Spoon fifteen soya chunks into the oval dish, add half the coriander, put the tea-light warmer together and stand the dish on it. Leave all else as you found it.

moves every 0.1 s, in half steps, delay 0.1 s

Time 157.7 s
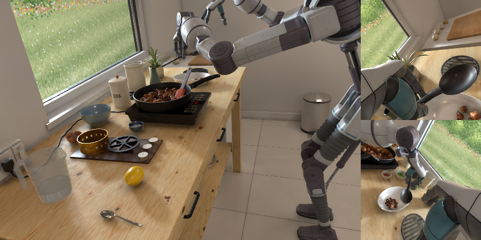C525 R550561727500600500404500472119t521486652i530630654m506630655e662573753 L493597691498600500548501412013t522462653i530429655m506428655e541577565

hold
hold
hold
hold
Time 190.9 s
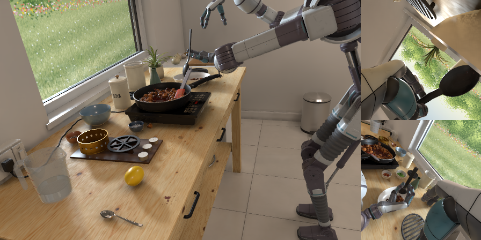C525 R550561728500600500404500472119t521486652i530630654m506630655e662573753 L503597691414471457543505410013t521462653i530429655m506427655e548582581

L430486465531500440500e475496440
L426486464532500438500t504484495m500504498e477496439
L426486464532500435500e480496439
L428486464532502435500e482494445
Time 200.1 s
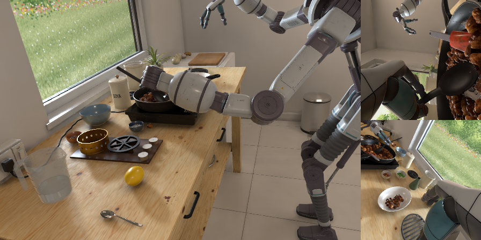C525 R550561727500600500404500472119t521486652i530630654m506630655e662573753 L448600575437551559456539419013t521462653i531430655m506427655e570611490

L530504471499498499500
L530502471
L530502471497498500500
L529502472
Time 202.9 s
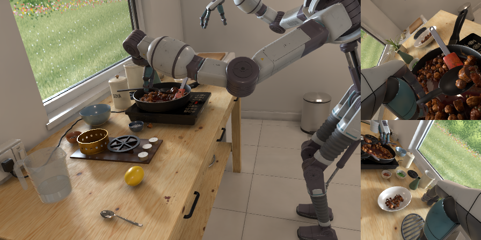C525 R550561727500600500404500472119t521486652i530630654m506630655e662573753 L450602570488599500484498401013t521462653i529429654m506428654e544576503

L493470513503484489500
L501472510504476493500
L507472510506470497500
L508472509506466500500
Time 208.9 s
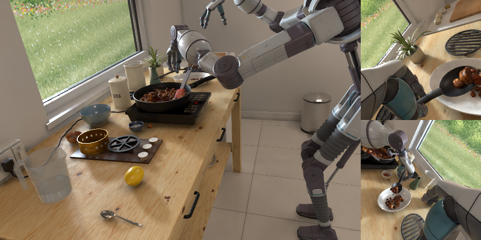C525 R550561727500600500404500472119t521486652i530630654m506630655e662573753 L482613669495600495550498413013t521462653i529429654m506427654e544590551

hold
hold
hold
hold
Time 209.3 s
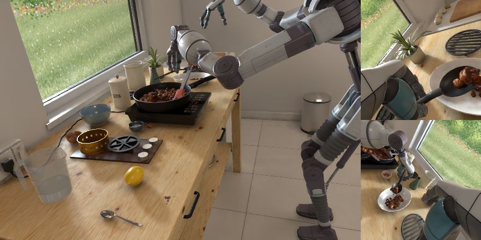C525 R550561727500600500404500472119t521486652i530630654m506630655e662573753 L482613669495600495549498413013t521462653i529429654m506427654e544590551

hold
hold
hold
hold
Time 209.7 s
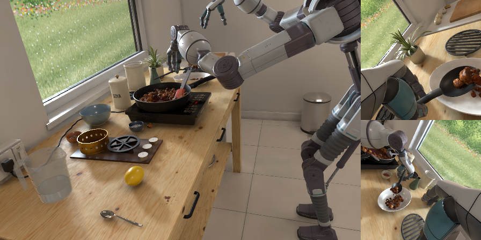C525 R550561727500600500404500472119t521486652i530630654m506630655e662573753 L482613669495600495549498413013t521462653i529429654m506427654e544590551

hold
hold
L508494503494500511500
L514490506487500524500
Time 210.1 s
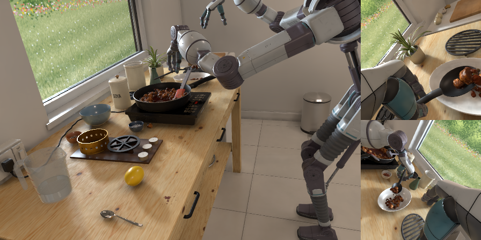C525 R550561727500600500404500472119t521486652i530630654m506630655e662573753 L482613669494600495550498413013t521462653i529429654m506427654e544590550

L521484510482500537500
L524482513481500541500
L527484513478500544500
L522486512478500544500
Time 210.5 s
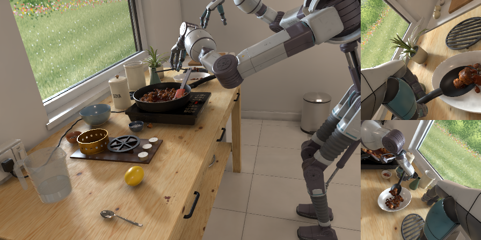C525 R550561727500600500404500472119t521486652i530630654m506630655e662573753 L485609670469593483550500413013t521462653i529429654m505427654e543588551

L522486512478500544500
L522486512478500544500
L527488513477500545500e497482523
L531490515477500545500e497482525
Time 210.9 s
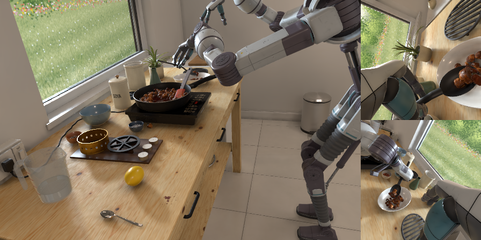C525 R549561727500600500404500472119t521486652i530630654m506630655e662573753 L488606672442575469550503413013t521462653i529429654m505427654e542586555

L539490520475500546500
L551494526474500548500
L562494532474500551500
L565494532474500553500
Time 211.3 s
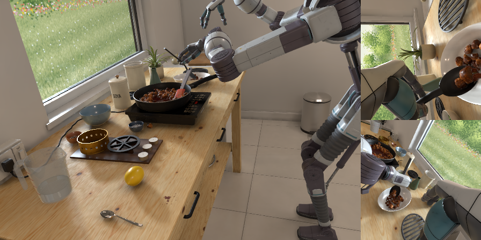C525 R550561727500600500404500472119t521486652i530630654m506630655e662573753 L496602676421545459548505413013t521462653i529429654m506427654e543584563

L565494532472500555500e510486562
L565496532472500555500e512482567
L562496532472500555500e515482567
L560496531472500552500e517490564
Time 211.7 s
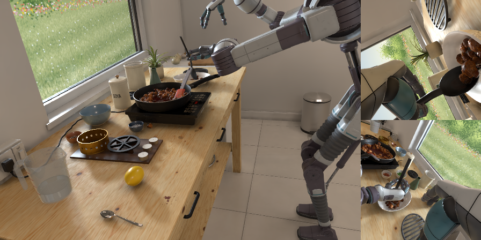C525 R550561727500600500404500472119t521486652i530630654m506630655e662573753 L509599682411503454546507411013t521462653i529429654m505427654e545581576

L556496529474498551500e525512551
L552498525478498546500e528534537
L541498519482500537500e522526526
L527496513484500527500
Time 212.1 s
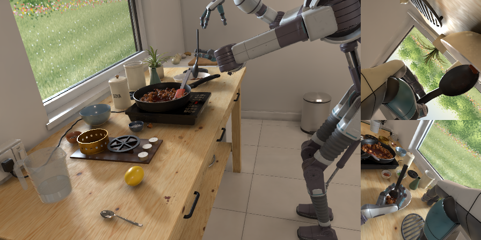C525 R550561728500600500404500472119t521486652i530630654m506630655e662573753 L521597688417465456544507410013t521462653i529429654m505427654e550585585

L513472507
L504462501497500506500
L500488500
L499530499
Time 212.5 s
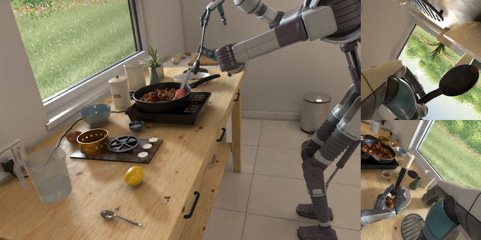C525 R550561727500600500404500472119t521486652i530630654m506630655e662573753 L524591689421455459543507410013t521462653i529429654m505427654e550582586

L500536500
L499514501
L500500500e499492504
L500500497500500497500
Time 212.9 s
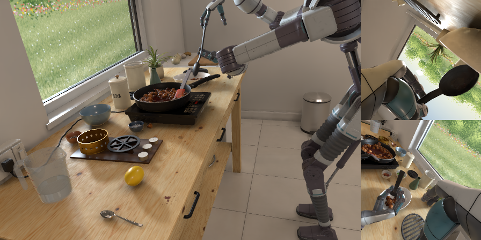C525 R549561728500600500404500472119t521486652i530630654m506630655e662573753 L523596690421455459543507410013t521462653i529429654m505427654e551584586

L486496491507500485500
L468496484515500469500
L449492477522500456500
L440490469528500445500
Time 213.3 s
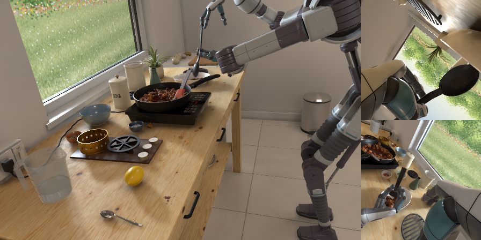C525 R550561728500600500404500472119t521486652i530630654m506630655e662573753 L519596687415470456544506411013t521462653i529429654m505427654e549585581

L431488464531500440500e481508440
L428488464531500437500e483504439
L426488464531500437500e485506439
L427488465532500438500e490508443
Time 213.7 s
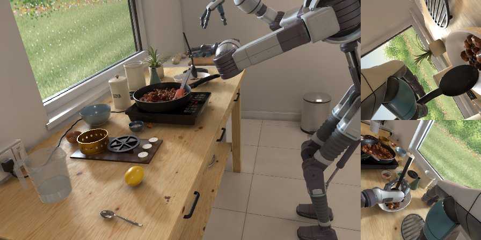C525 R550561727500600500404500472119t521486652i530630654m506630655e662573753 L504596680413518454547505412013t521462653i529429654m505427654e546587568

L434490472532500438500e491508456
L444490485531500437500e495504472
L460492505532500435500e501504496
L476492524533500437500e507502516
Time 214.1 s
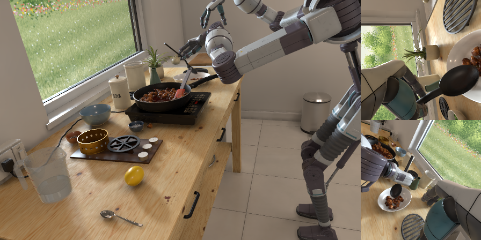C525 R550561727500600500404500472119t521486652i530630654m506630655e662573753 L492597676432564463549502413013t521462653i529429654m505427654e545588563

L491494539532500438500e509504533
L498498547532500438500
L501498547531500440500
L499498542528500445500
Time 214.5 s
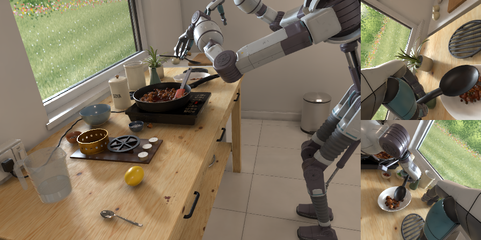C525 R550561727500600500404500472119t521486652i530630654m506630655e662573753 L492597685469593482550499413013t521462653i529429654m505427654e547589571

L499500534522500456500
L500502525517500469500
L501502513510500485500
hold
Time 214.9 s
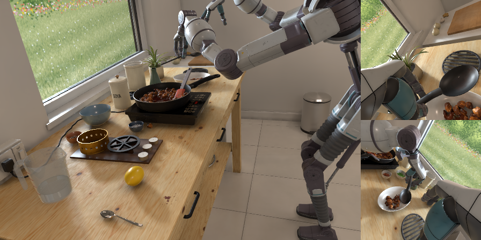C525 R549561727500600500404500472119t521486652i530630654m506630655e662573753 L493597692498600496549498413013t521462653i529429654m505427654e549588577

hold
hold
L500500500500500500500
hold
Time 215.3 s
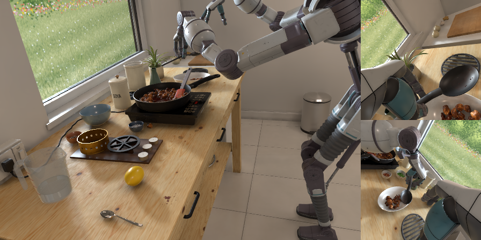C525 R550561727500600500404500472119t521486652i530630654m506630655e662573753 L493597692498600496549498413013t521462653i529429654m505427654e549589577

hold
hold
hold
hold
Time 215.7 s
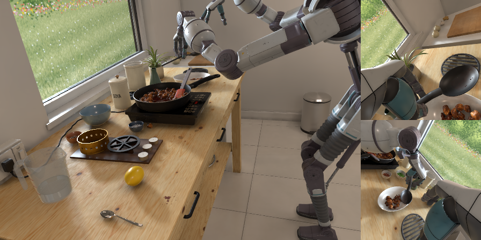C525 R550561727500600500404500472119t521486652i530630654m506630655e662573753 L493597692498600496549498413013t521462653i529429654m505427654e549589577

hold
hold
hold
hold
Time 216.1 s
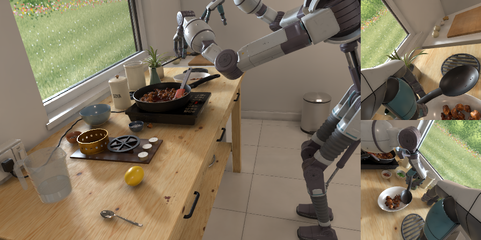C525 R550561727500600500404500472119t521486652i530630654m506630655e662573753 L493597692498600496549498413013t521462653i529429654m505427654e549589577

hold
hold
hold
hold
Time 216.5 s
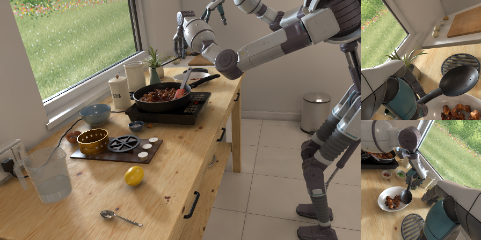C525 R550561727500600500404500472119t521486652i530630654m506630655e662573753 L493597692498600496549498413013t521462653i529429654m505427654e549589577

hold
hold
hold
hold
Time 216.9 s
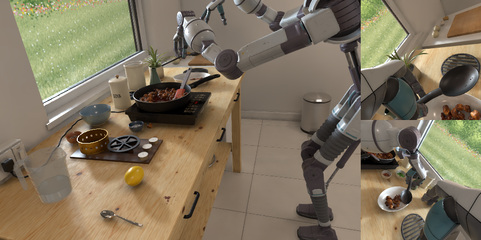C525 R550561727500600500404500472119t521486652i530630654m506630655e662573753 L493597692498600496549498413013t521462653i529429654m505427654e549589577

hold
hold
hold
hold
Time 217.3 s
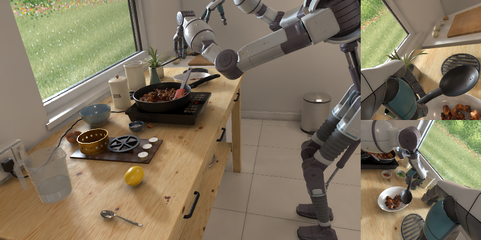C525 R550561727500600500404500472119t521486652i530630654m506630655e662573753 L493597692498600496549498413013t521462653i529429654m505427654e549589577

hold
hold
hold
hold
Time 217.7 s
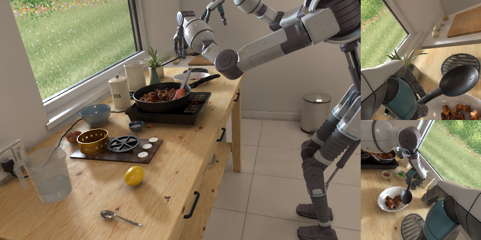C525 R550561727500600500404500472119t521486652i530630654m506630655e662573753 L493597692498600496549498413013t521462653i529429654m505427654e549589577

hold
hold
hold
hold
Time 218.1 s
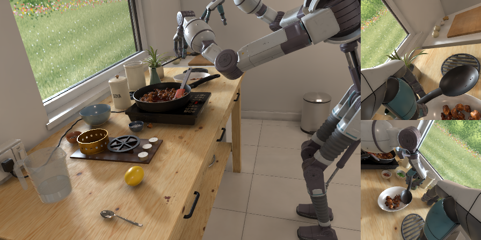C525 R550561727500600500404500472119t521486652i530630654m506630655e662573753 L493597692498600496549498413013t521462653i529429654m505427654e549589577

hold
hold
L493488479500502500500
L487478452500504500500
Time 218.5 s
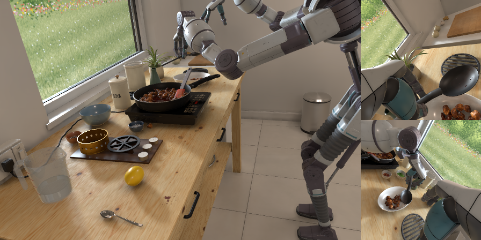C525 R550561727500600500404500472119t521486652i530630654m506630655e662573753 L493597692498600496549498413013t521462653i529429654m505427654e549589576

L479466423500508500500
L474460408500510500500
L470456401501510501500
L472460399500512500500
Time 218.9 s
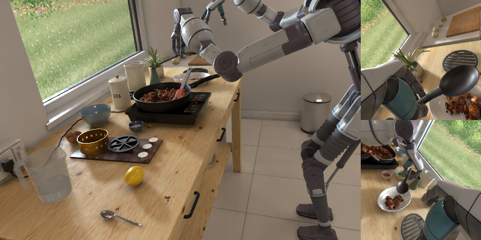C525 R549561727500600500404500472119t521486652i530630654m506630655e662573753 L489590676497600497544499410013t521462653i529429654m505427654e545589563

L472466396500512500500
L470470395500512500500
L469480393500512500500e490494421
L469486391500512500500
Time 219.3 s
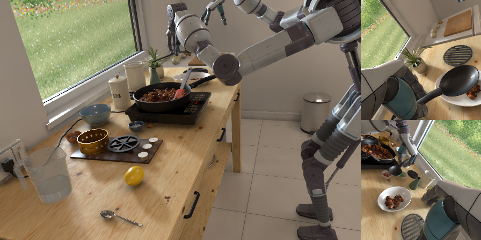C525 R550561727500600500404500472119t521486652i530630654m506630655e662573753 L483583655495600498536500407013t521462653i529429654m505427654e543588547

L469494388499512499500
L471498389499512499500
L469502391500512500500
L469502391500512500500
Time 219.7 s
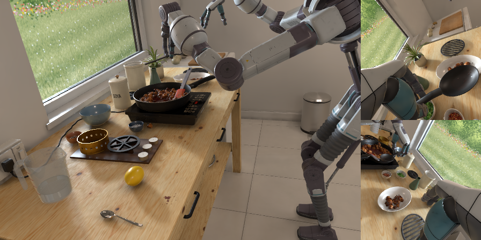C525 R550561727500600500404500472119t521486652i530630654m506630655e662573753 L477582632494600498528500404013t521462653i529429654m505427654e543589531

L469506388500512500500
L471508389499510501500
L469514391499510501500
L469512393500512500500
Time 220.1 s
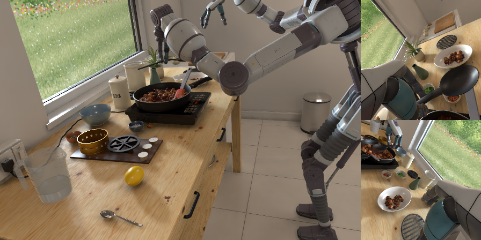C525 R550561727500600500404500472119t521486652i530630654m506630655e662573753 L471584609493600499520501402013t521462653i529429654m505427654e545589517

L472514396500512500500
L473516403500510500500
L479514423500508500500
L485508445499506501500
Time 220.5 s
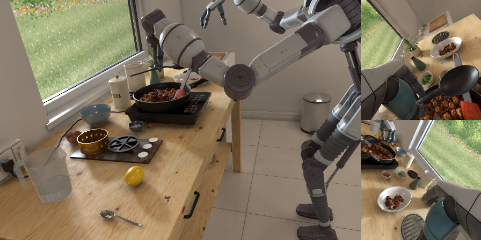C525 R550561727500600500404500472119t521486652i530630654m506630655e662573753 L464587588492600500512501401013t521462653i529429654m505427654e548588506

L493504473
hold
L500500500499500499500
hold
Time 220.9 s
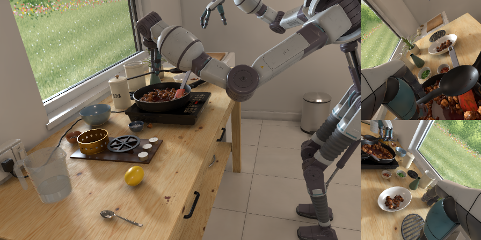C525 R550561727500600500404500472119t521486652i530630654m506630655e662573753 L463588583491600500510501401013t521462653i529429654m505427654e548588504

hold
hold
hold
hold
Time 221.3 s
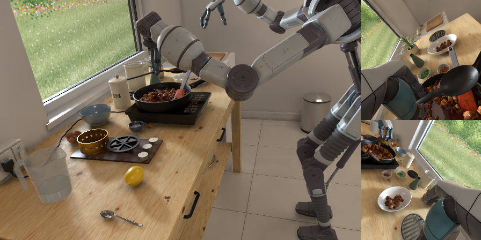C525 R550561727500600500404500472119t521486652i530630654m506630655e662573753 L463588582492600500510501401013t521462653i529429654m505427654e548588505

hold
B501500500
B507505500
B518513500
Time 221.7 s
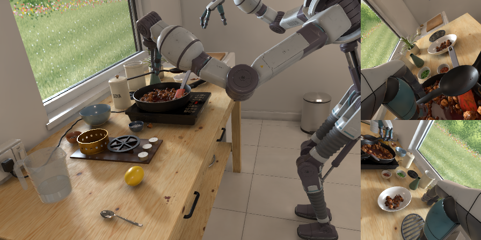C525 R549561727500600500404500472119t521486652i530630654m506630655e661573752 L463587583492600500510501401013t521462653i529429654m505427654e547588504

B528520500
B530521500
B524517500
hold
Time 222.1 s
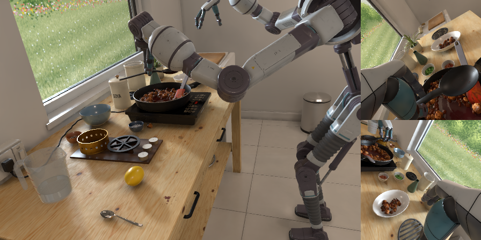C525 R536561723500600500404500472119t521486652i530630654m506630655e648573748 L449589578492600500510501401013t521462653i529429654m505427654e534588500

hold
L521482507
hold
hold
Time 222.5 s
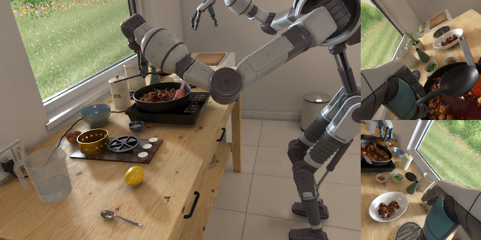C525 R537560724500600500404500472119t521486652i530630654m506630655e648573748 L450586579491600500510501400013t521462653i529429654m505427654e534587501

hold
hold
hold
hold
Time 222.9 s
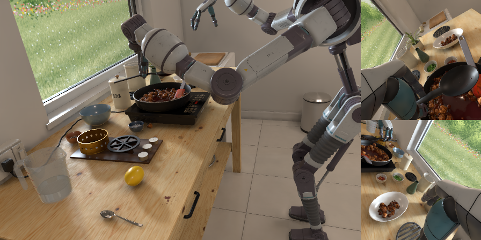C525 R534561723501600500404501472119t521486652i530630654m506630655e648573748 L448588578492600500510501401013t521462653i529429654m505427654e534588500

hold
hold
hold
hold
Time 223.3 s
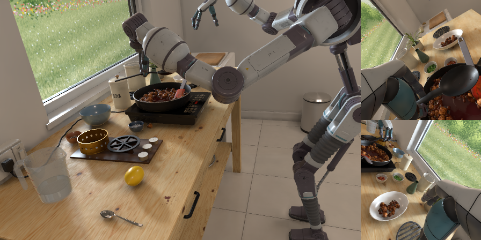C525 R535561723500600500404500472119t521486652i530630654m506630655e648573748 L449588579492600500510501400013t521462653i529429654m505427654e534588500

hold
L503496500
hold
hold
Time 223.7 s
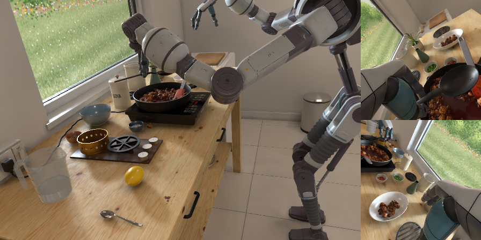C525 R535561723500600500404500472119t521486652i530630654m506630655e648573748 L449587579492600500510501400013t521462653i529429654m505427654e534588500

hold
hold
hold
hold
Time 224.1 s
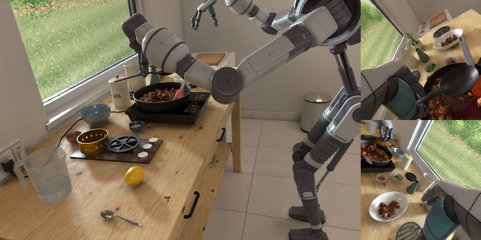C525 R535561723500600500404500472119t521486652i530630654m506630655e648573748 L449588578492600500510501401013t521462653i529429654m505427654e534588500

hold
hold
hold
hold
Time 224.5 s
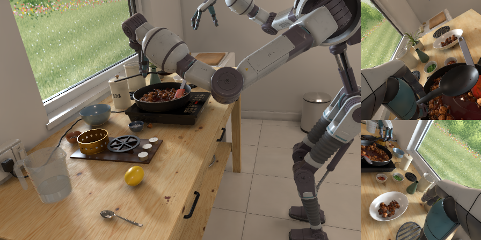C525 R535561723500600500404500472119t521486652i530630654m506630655e648573748 L449588578492600500510501401013t521462653i529429654m505427654e534588500

hold
hold
hold
hold
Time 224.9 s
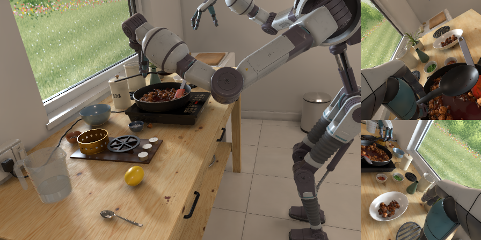C525 R535561723500600500404500472119t521486652i530630654m506630655e648573748 L449588578492600500510501401013t521462653i529429654m505427654e534588500

hold
hold
hold
hold
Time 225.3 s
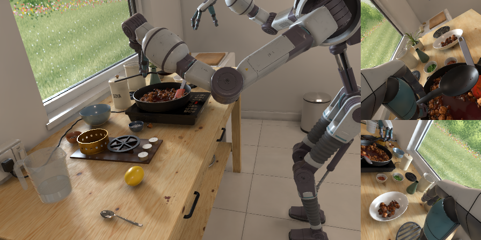C525 R535561723500600500404500472119t521486652i530630654m506630655e648573748 L449588578492600500510501401013t521462653i529429654m505427654e534588500

hold
hold
hold
hold
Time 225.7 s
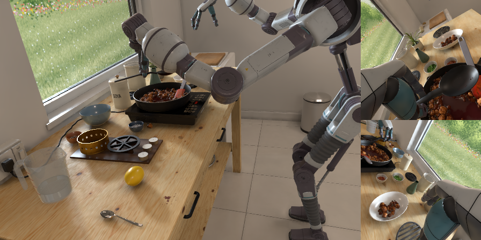C525 R535561723500600500404500472119t521486652i530630654m506630655e648573748 L449588578492600500510501401013t521462653i529429654m505427654e534588500

hold
hold
hold
hold
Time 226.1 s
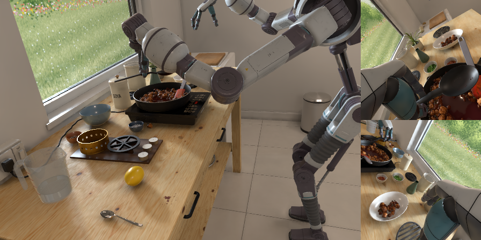C525 R535561723500600500404500472119t521486652i530630654m506630655e648573748 L449588579492600500510501401013t521462653i529429654m505427654e534588500

hold
hold
hold
hold
